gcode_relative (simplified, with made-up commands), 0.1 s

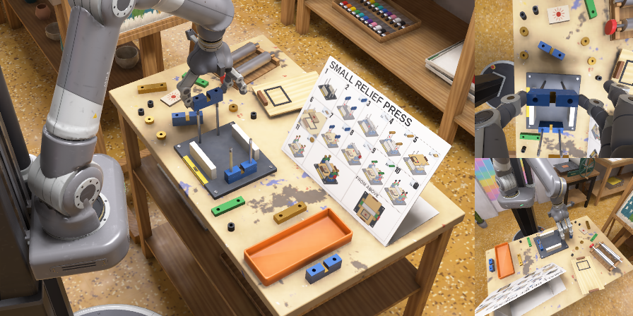R 406 391 182, -5 13 -99, 93 36 0, 84, tips 0 -57 176, 30 94 176, 0 50 178, -30 95 177. Base. Camera 237 -964 1305, 13 69 -71, 98 -18 0

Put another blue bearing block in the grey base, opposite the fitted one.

G91 G1 X0.3 Y-0.3 Z-1.3 A0.0 B-0.3 C-0.2 S68.9
